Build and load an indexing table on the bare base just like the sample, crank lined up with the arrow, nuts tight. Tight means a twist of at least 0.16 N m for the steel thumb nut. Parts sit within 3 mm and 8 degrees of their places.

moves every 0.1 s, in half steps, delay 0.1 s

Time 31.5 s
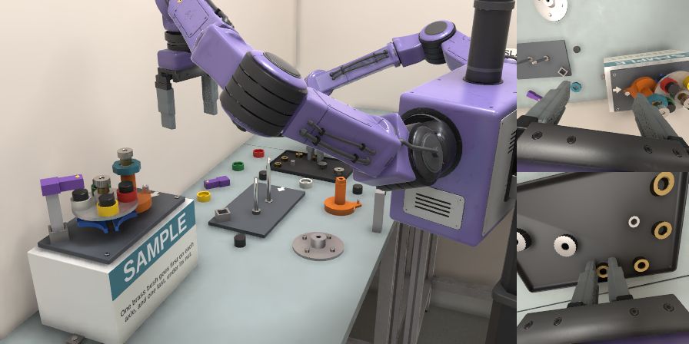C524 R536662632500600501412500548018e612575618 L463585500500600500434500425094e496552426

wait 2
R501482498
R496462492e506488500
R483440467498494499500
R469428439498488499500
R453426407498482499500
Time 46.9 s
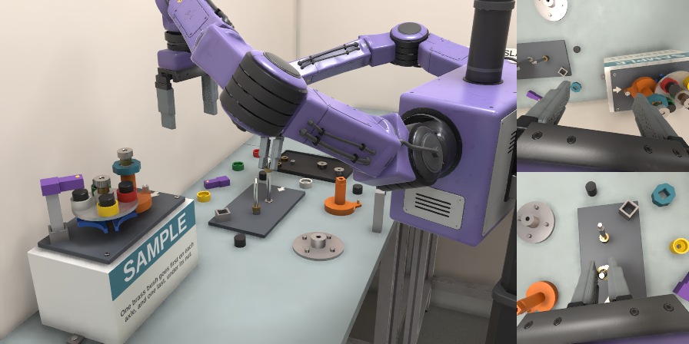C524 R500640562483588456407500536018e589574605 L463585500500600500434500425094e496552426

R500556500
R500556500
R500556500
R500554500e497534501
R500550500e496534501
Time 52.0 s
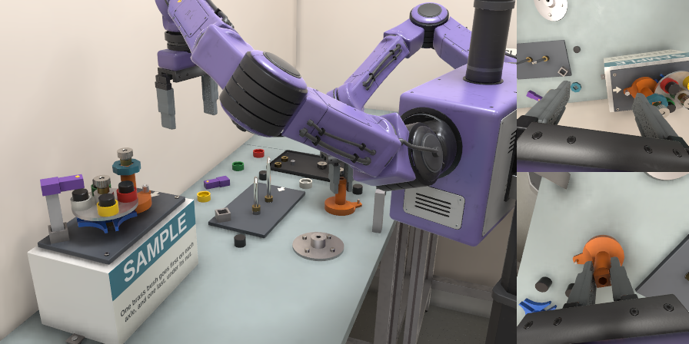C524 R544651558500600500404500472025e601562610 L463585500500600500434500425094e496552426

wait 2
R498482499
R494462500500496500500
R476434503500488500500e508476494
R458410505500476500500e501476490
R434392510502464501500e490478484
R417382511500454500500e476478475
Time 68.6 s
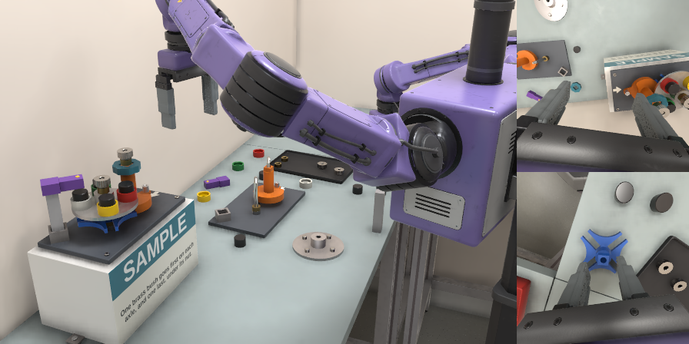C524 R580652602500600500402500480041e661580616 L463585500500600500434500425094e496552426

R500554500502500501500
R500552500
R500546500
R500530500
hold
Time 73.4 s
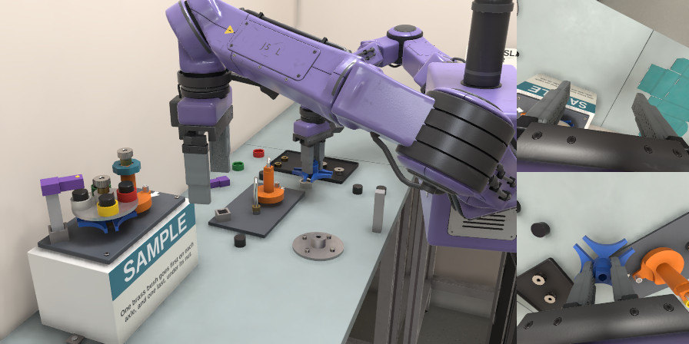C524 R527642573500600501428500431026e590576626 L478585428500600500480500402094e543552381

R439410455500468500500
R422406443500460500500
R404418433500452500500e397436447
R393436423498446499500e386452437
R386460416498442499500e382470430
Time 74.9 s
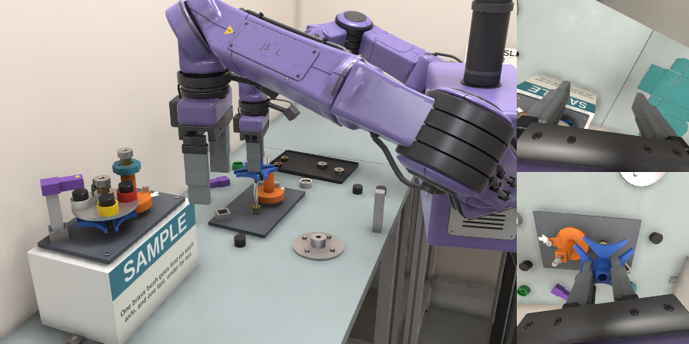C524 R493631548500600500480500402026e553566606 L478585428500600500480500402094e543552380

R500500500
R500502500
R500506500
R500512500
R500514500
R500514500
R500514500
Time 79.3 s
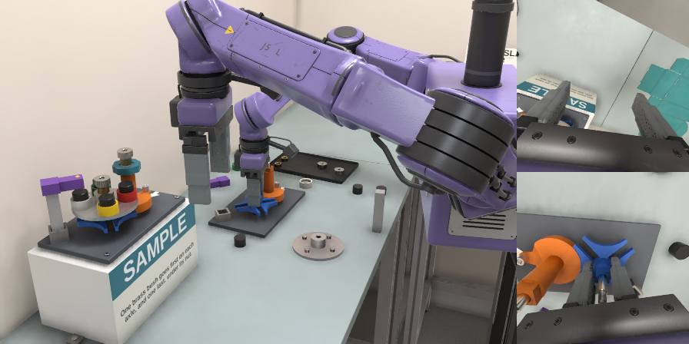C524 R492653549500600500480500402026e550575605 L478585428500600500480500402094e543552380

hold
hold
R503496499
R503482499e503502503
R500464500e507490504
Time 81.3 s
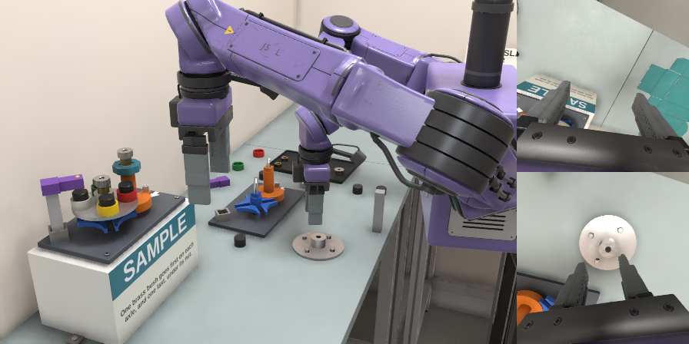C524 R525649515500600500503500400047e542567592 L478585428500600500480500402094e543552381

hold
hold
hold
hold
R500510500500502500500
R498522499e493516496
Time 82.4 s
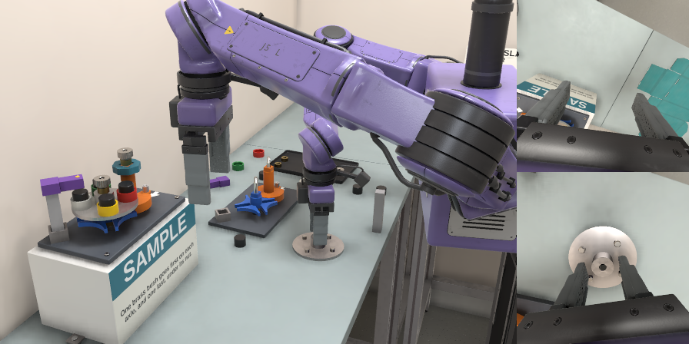C524 R526659514501600500502500400047e539573591 L478585428500600500480500402094e543552381

R502512501
hold
R500502500500500500475
R500500500
hold
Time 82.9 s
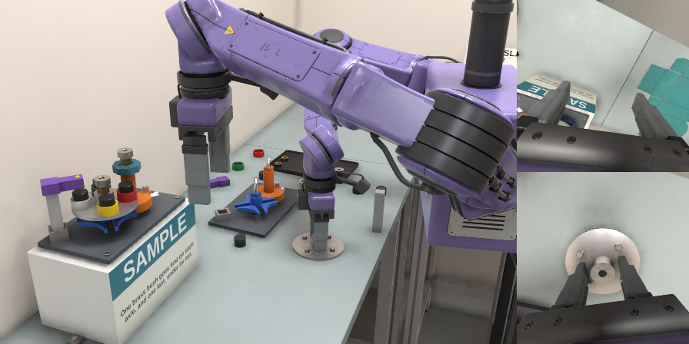C524 R526661514500600500502500400033e539574590 L478585428500600500480500402094e543552381

hold
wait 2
R497482501
R494460506500502500500e512482514
R475434525500510500500e526468530
R457414547500518500500e539458540
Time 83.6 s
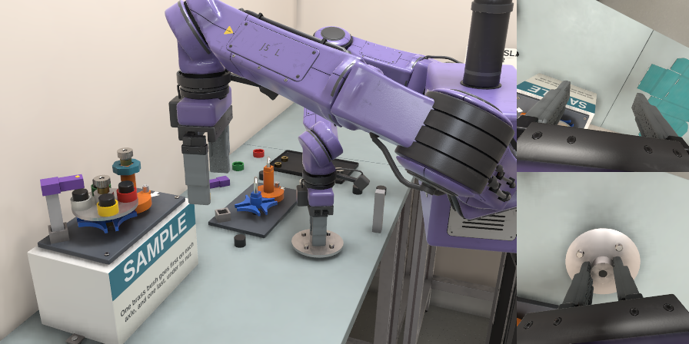C524 R525656515500600500501500400033e540572592 L478585428500600500480500402094e543552381

R435402569500528500500e551456550
R419398585500534500500e555456550
R410396595500538500500e555462545
R404396599500540500500e549466537
R404404601502540501500e541470528
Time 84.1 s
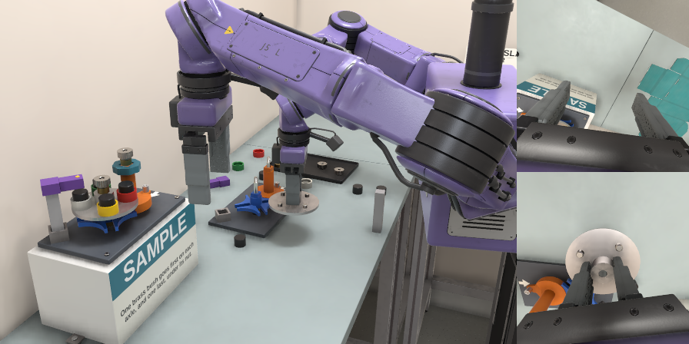C524 R509637531500600499479500402033e550564602 L478585428500600500480500402094e543552381

R406416600502540501500e530476518
R416448588502536501500e516490509
R432482572500530500500
R455514548
R476532528500510500500
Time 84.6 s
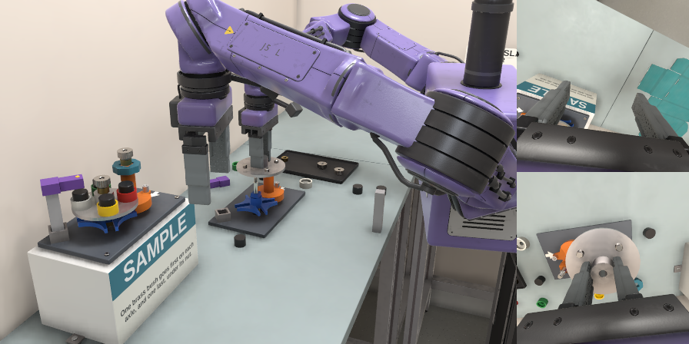C524 R494628547501600500457500410033e554562605 L478585428500600500480500402094e543552381

R490528511
hold
R500506500
hold
hold
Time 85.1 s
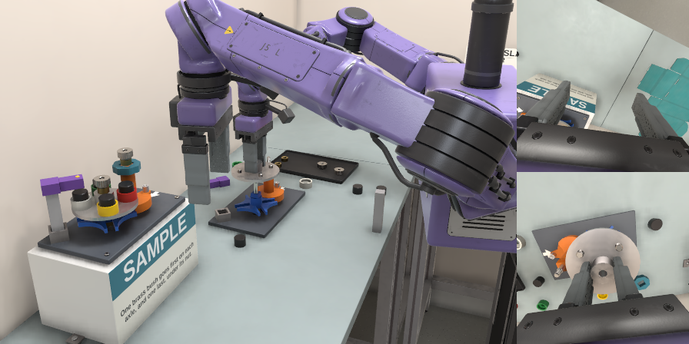C524 R493632548500600500456500410033e553563605 L478585428500600500480500402094e543552381

hold
R502500501
R502504501
R502510501502500501500
R502512501
R500514500
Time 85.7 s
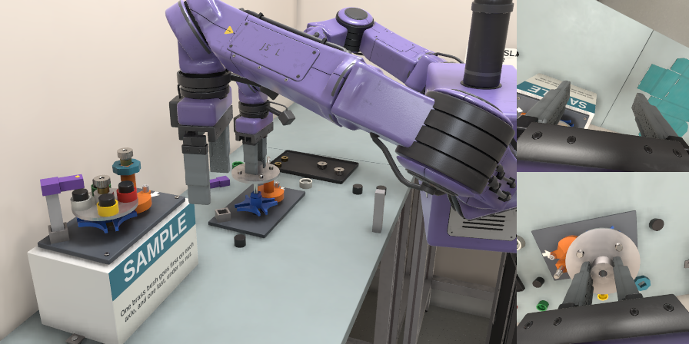C524 R493633549500600500456500410033e553564605 L478585428500600500480500402094e543552381

R500514500
R500514500
R500514500
R501514498
R503512499
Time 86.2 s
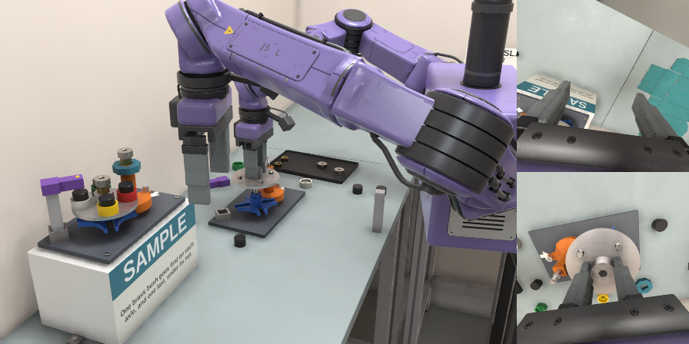C524 R493636549500600501456501410033e553565605 L478585428500600500480500402094e543552381

R502512501
R500512500
R500514500
R500514500e498516506
R500514500e498516506
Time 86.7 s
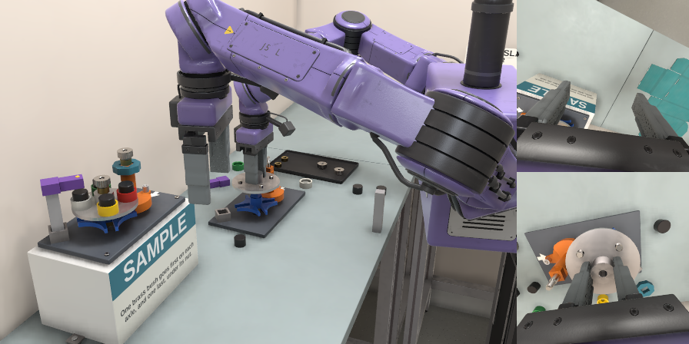C524 R493639548500600501456501410033e552566605 L478585428500600500480500402094e543552381

R500514500e499512504
R500512500
R500514500
R502512501
R502514501
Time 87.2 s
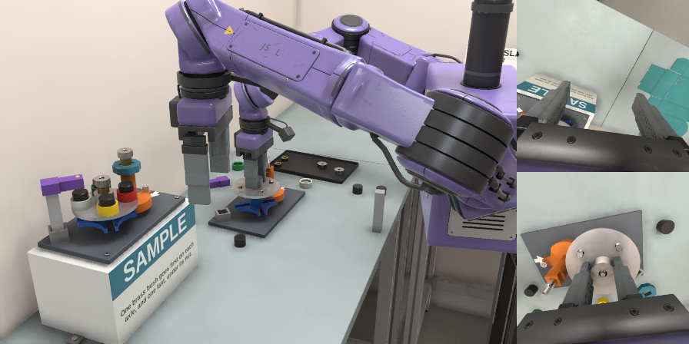C524 R493642549500600501456501410033e551568605 L478585428500600500480500402094e543552381

R500514500
R500514500
R500514500
R500512500
R500512500
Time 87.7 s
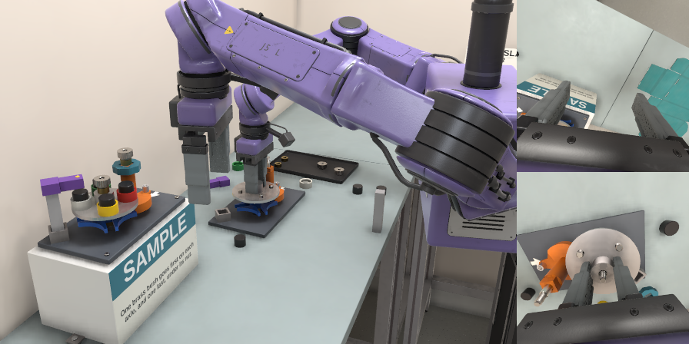C524 R493645549500600501456501410033e551569605 L478585428500600500480500402094e543552381

R500512500
R502510501
hold
hold
R500502500
hold
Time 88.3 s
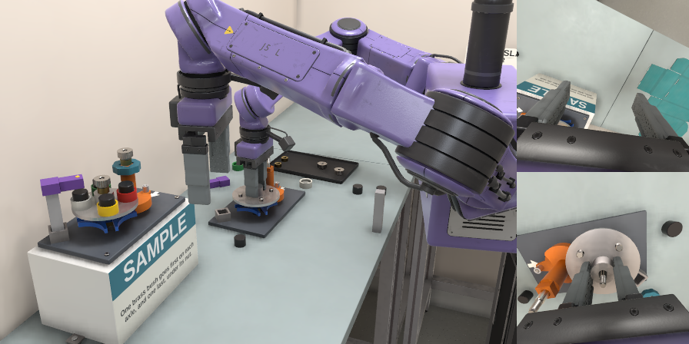C524 R493647549500600500456500410033e551570605 L478585428500600500480500402094e543552381

hold
R500502500500500500510
hold
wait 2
R502496501
R502482501
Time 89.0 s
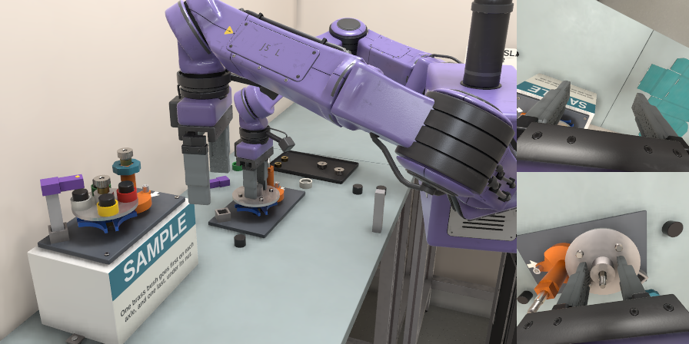C524 R493647548500600500456500410043e551570605 L478585428500600500480500402094e543552381

R500460500
R502426501499500502500e515474505
R506400506499498502500
R524402531500484500500
R546420559500470500500
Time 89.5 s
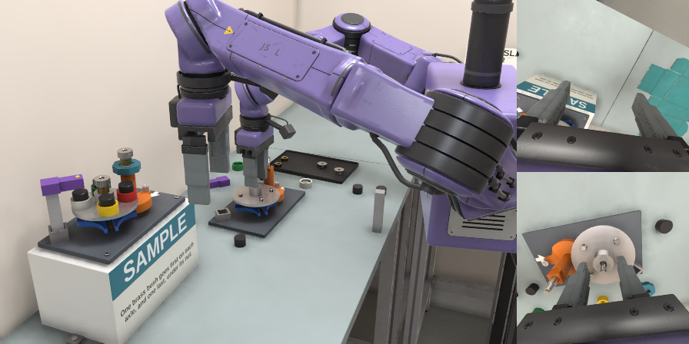C524 R493636549499600500456500410043e555564606 L478585428501600500480500402094e543552381

R571456591501452498500e594514573
R589488613501440498505e615542586
R599522623501434498500
R598550625501434498500
R594576617501438498500
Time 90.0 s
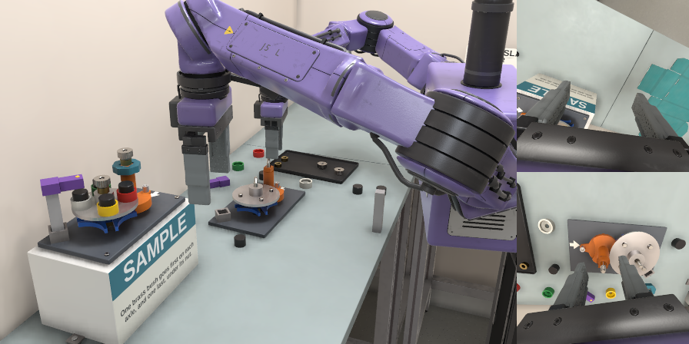C524 R508630568499600500489500401048e577571622 L478585428501600500480500402094e543552380

R588594609501442498500
R580600596501448498500
R568598581501454498500
R548584558503468499500
R529566533503482499500
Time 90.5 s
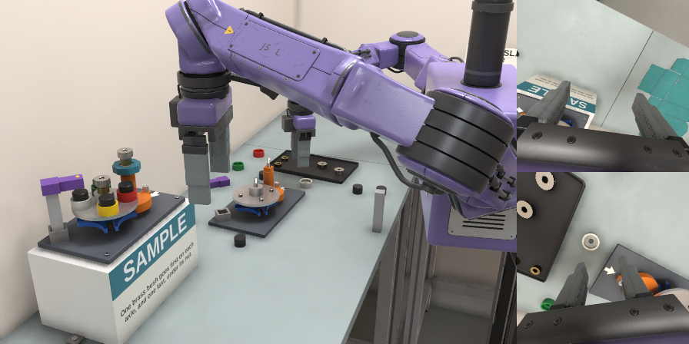C524 R523648588499600499526499403048e598585628 L478585428500600500480500402094e543552380

R514542515
hold
hold
R500502500
hold
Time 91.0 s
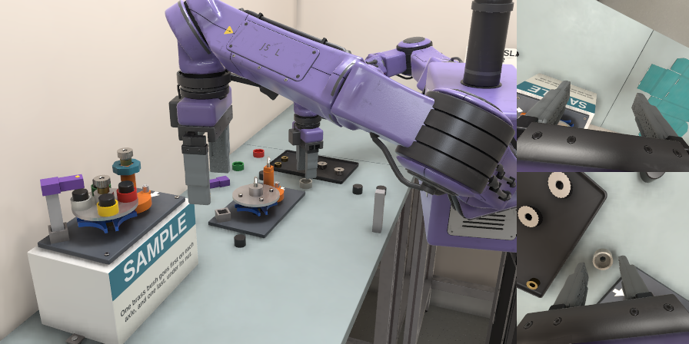C524 R526654591500600500531500405048e600586628 L478585428500600500480500402094e543552380

hold
R498518499500498500500
R498534499
R498546499
R498544499
R500532500
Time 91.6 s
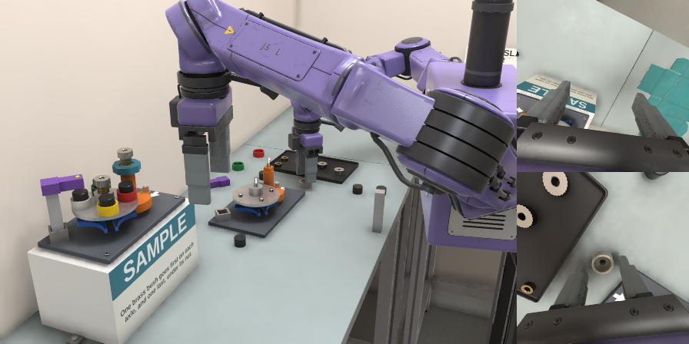C524 R525659591500600500532500405048e598586628 L478585428500600500480500402094e543552381

hold
hold
R500502500500500500475
hold
hold
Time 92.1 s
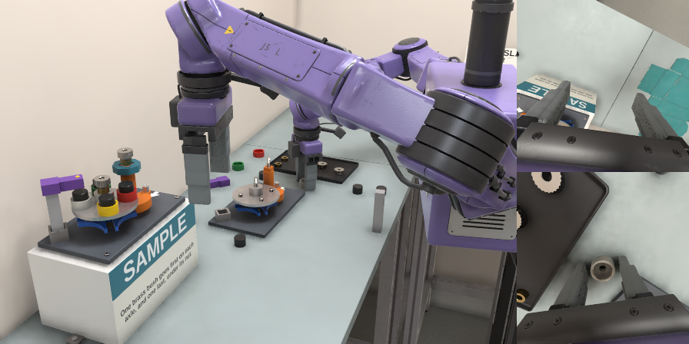C524 R525662591500600500532500405033e598586628 L478585428500600500480500402094e543552380

hold
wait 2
R499484497
R496464494
R485436482
R471414467e467482498
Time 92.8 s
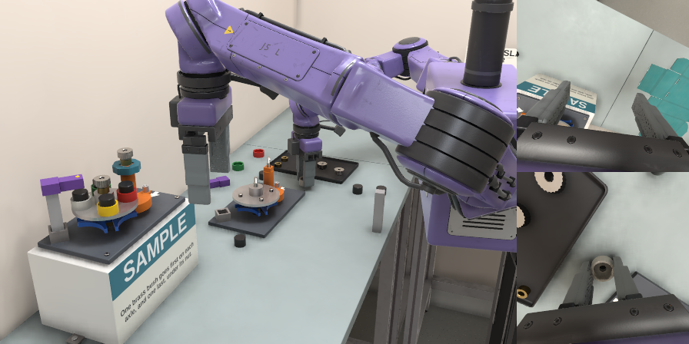C524 R525658590500600500532500405032e598586628 L478585428500600500480500402094e543552380

R452398448e439466493
R440388434
R429384426
R427384419
R420400411
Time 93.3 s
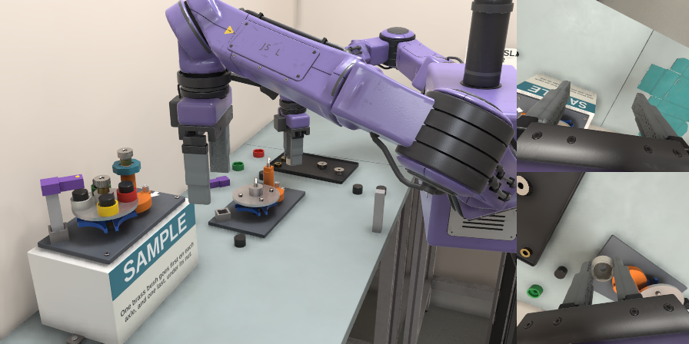C524 R513637578500600500532500405032e583576625 L478585428500600500480500402094e543552381

R412420402e386440444
R403456392e378456430
R398488389e376474422
R398520389e381490415
R406542395e395506417
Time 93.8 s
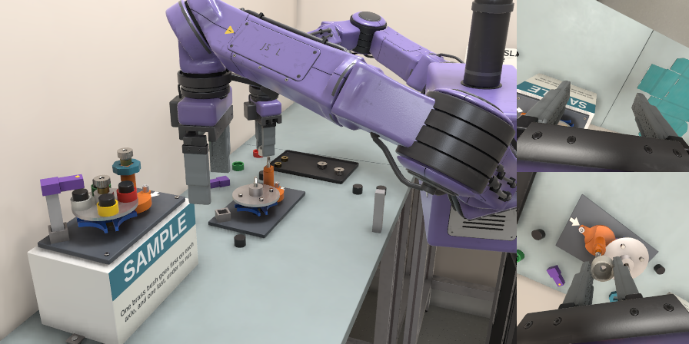C524 R494628557501600501532500405032e558567611 L478585428500600500480500402094e543552381

R424560416e416522430
R448572441e440532451
R471570467e464534474
R485560487
R494540498
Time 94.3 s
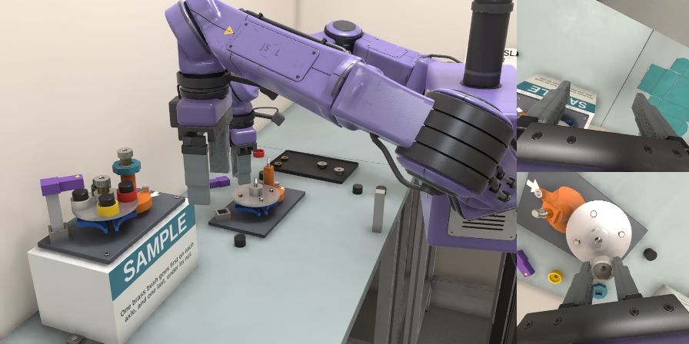C524 R484640545501600500532500405032e546572600 L478585428500600500480500402094e543552381

hold
hold
hold
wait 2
R499504502
R499508502
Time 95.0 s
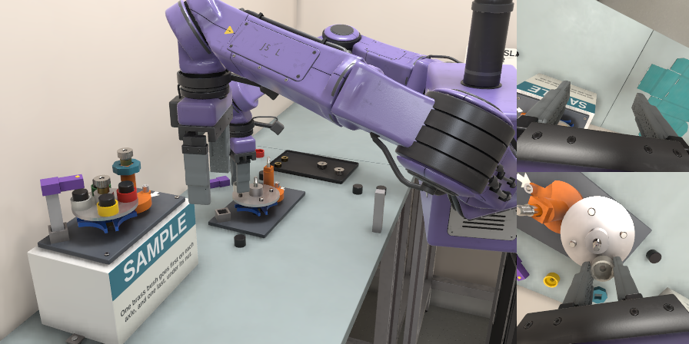C524 R484642545500600500532500405032e546573600 L478585428500600500480500402094e543552381

R499512502
R500514500
R500516500
R500516500
R500514500
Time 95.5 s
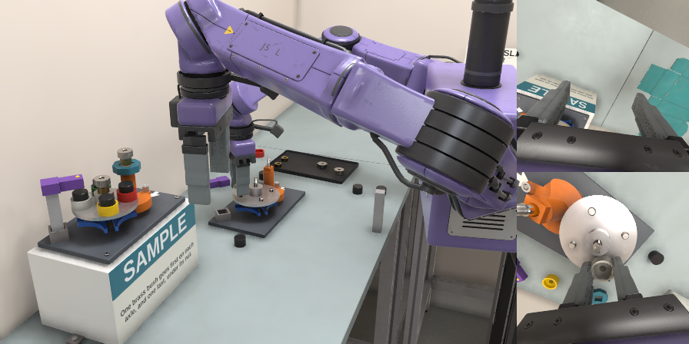C524 R484645546500600500532500405032e545574600 L478585428500600500480500402094e543552381

R500514500
hold
hold
hold
R502502501500500500510
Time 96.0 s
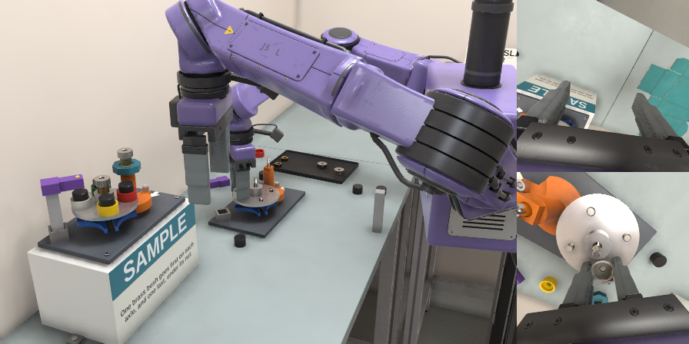C524 R484647546500600500532500405032e545575600 L478585428500600500480500402094e543552381

R502502501500500500508
hold
R500500500
R500496500
R500482500
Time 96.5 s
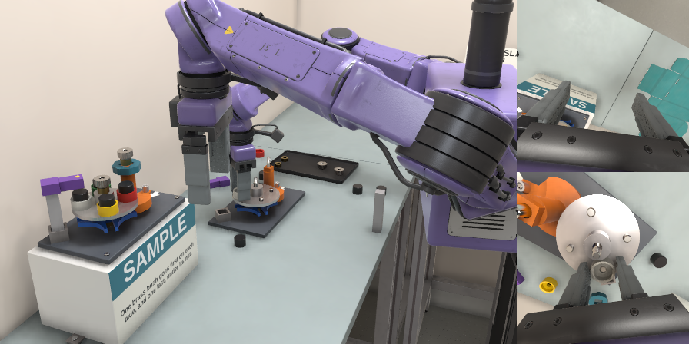C524 R484647546500600500532500405040e545575600 L478585428500600500480500402094e543552381

R497466503500504500500
R486454518500514500500e506484502
R469454536500526500500
R445474564500544500500
R425502587500560500508
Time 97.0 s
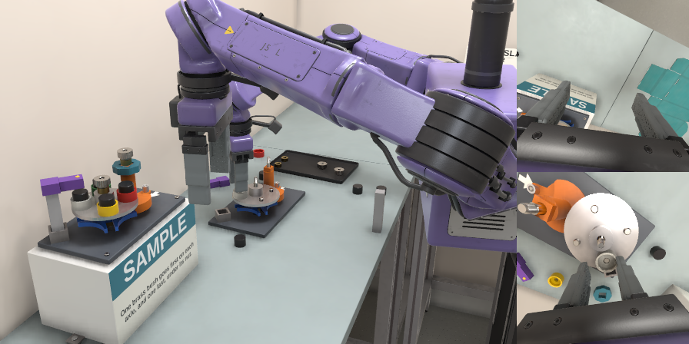C524 R481640549500600500524500403040e546572600 L478585428500600500480500402094e543552381

R414530602500572500500e483522486
R410546607500576500500e477536480
R416556601500572500500
R430560586502560501500
R453556560501542503500
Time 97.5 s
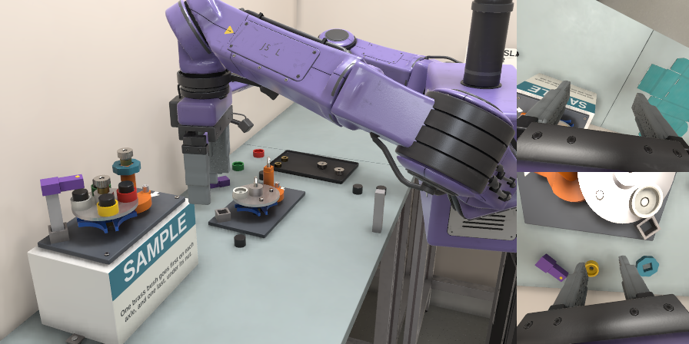C524 R464647568501600499477500403048e541578595 L478585428500600500480500402094e543552381

R472548533501524503500
R489532515
R496518505
hold
hold
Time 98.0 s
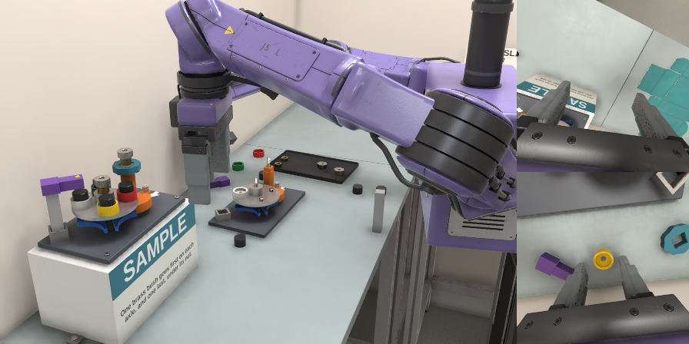C524 R460654574500600500463500407048e539581593 L478585428500600500480500402094e543552381

hold
R498518499
R498534499
R498546499
R498546499
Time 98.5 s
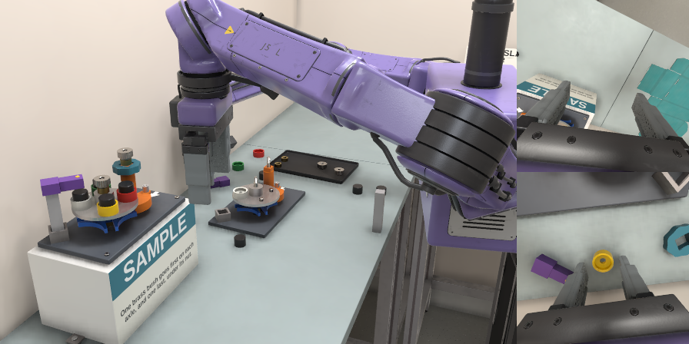C524 R459658574500600500463500407048e538583592 L478585428500600500480500402094e543552381

R500534500
hold
hold
R500502500499498502475
hold
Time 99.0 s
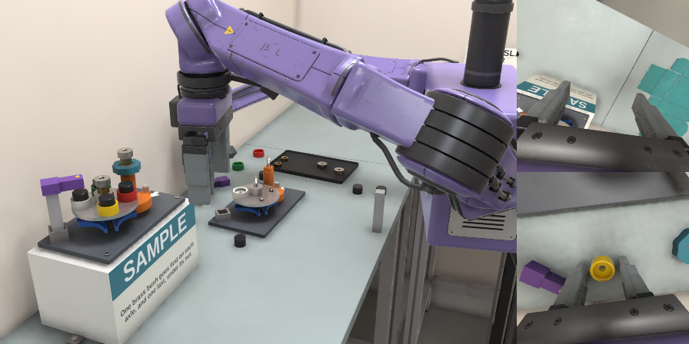C524 R459663574500600500463500407033e538585592 L478585428500600500480500402094e543552381

hold
hold
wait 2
R502484501503502499500e503498503
R506466496503504499500
R521444482502512501500
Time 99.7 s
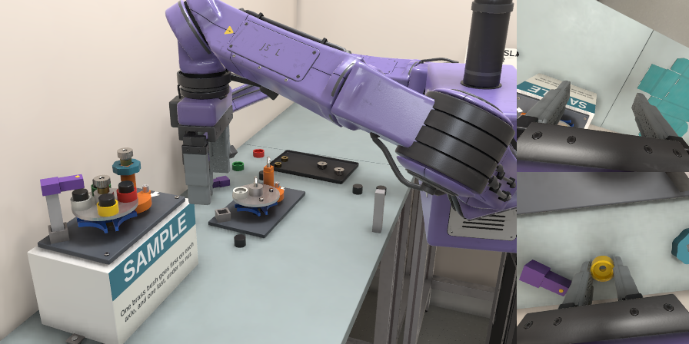C524 R459661574500600500463500407033e538584593 L478585428500600500480500402094e543552381

R540426462500522500500
R561416442500534500500
R577410426499542497500e537424529
R588410417499548497500e539422523
R594412411499550497500e537422514
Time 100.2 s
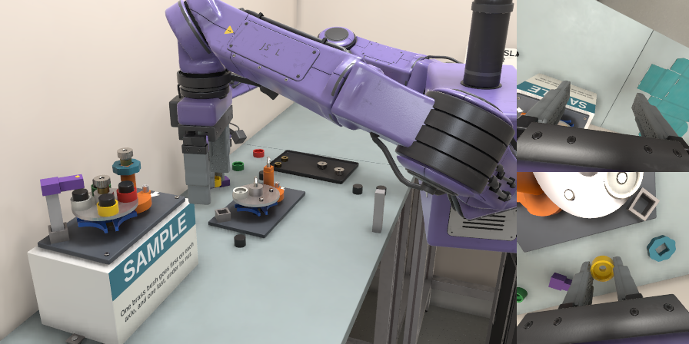C524 R470645563499600501444500417033e544571598 L478585428501600500480500402094e543552381

R599420408499554497500e536420506
R603432405499556497500e533424496
R600454407499556497500e527434490
R593480415501550498500e518448485
R569518436501538498500
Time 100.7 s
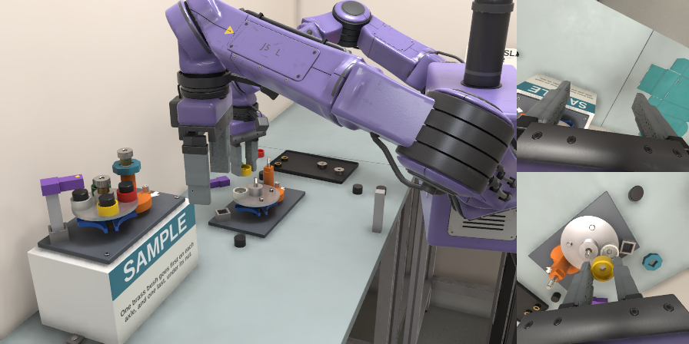C524 R489632545499600501418500443033e551557598 L478585428501600500480500402094e543552381

R547548459499526497500
R524560478
R509554490
R503534497
hold
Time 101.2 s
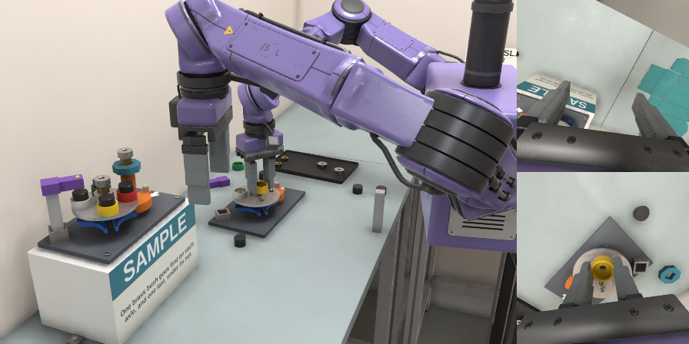C524 R495642539501600500412501453032e549557596 L477585428500600500480500402094e543552381

R502506501
hold
hold
hold
R500502500
R502506501
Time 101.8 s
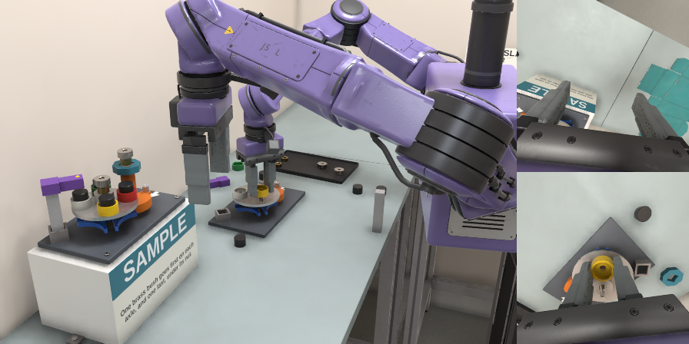C524 R495642539500600500412500453032e549557596 L478585428500600500480500402094e543552381

R501510503
R501514503e498512506
R499514502
R500514500
R500514500
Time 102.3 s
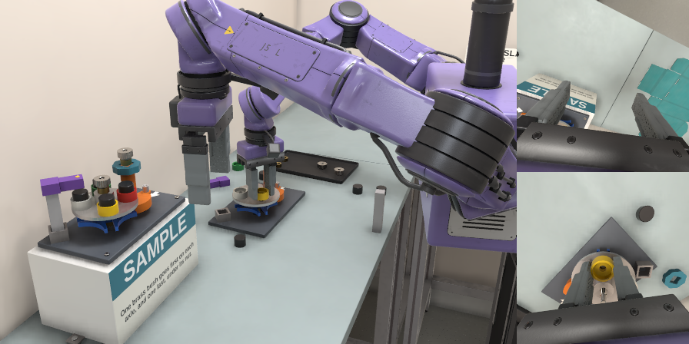C524 R496645540501600500412500453032e548559597 L478585428500600500480500402094e543552381

R500514500
R500512500
hold
hold
hold
R500502500499500502510
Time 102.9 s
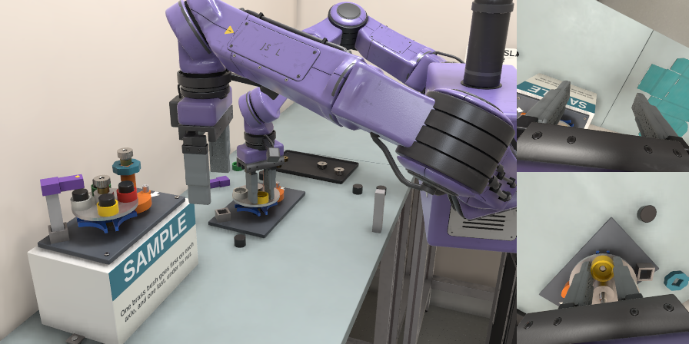C524 R496647540500600500412500453032e548560597 L478585428500600500480500402094e543552381

R500502500500500500508
hold
hold
R500488500
R500470500499500502500
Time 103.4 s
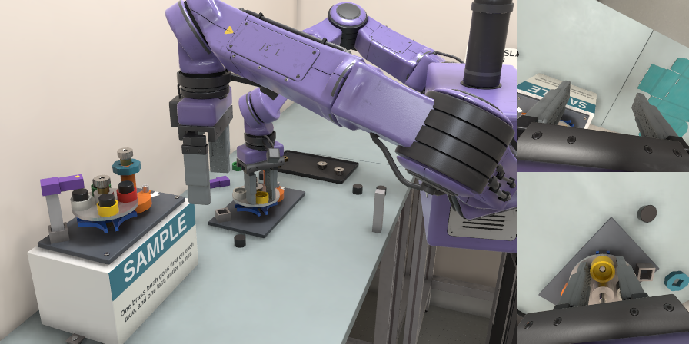C524 R496647540500600500412500453040e548560597 L478585428500600500480500402094e543552381

R501442509499498502500e522478511
R506412525499494502500e539470523
R512402559500488500500e559474545
R522412600500482500500e579488566
R529438636500476500494e595510584
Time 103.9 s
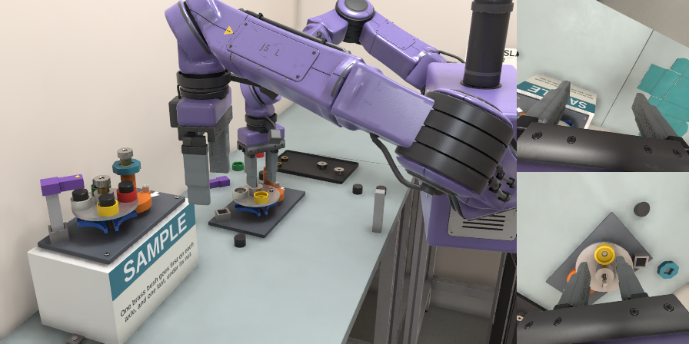C524 R496634545499600500414499449040e556555603 L478585428501600500480500402094e543552381

R532464660501472498500e601530590
R533492669501470498500e602548586
R534514671503470499500e599560577
R535534669503470499500e596566565
R534548667503470499500e589572555
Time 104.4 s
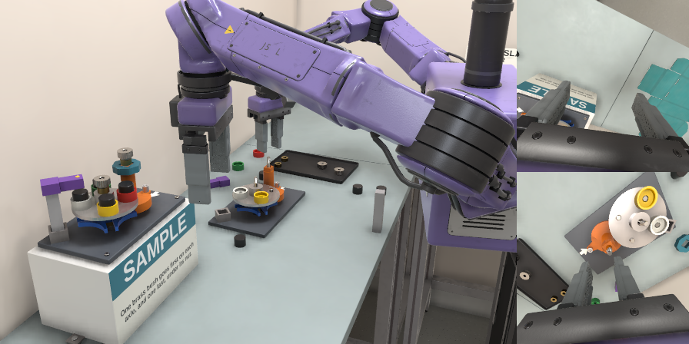C524 R502629576499600499425499434034e576564620 L478585428500600500480500402094e543552381

R534558667503470499500e582574544
R534564667503470499500
R534566665503472499500
R534566665503472499500
R532566658503472499500
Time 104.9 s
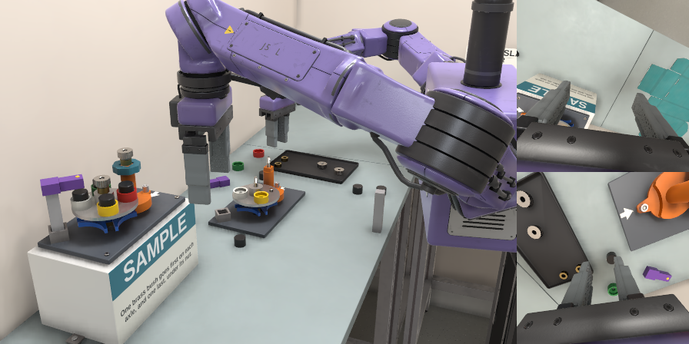C524 R508640608499600499439499420034e591577627 L478585428500600500480500402094e543552380

R530566647503474499500
R525564618503480499500
R517560577502486501500
R510548541
R505528518
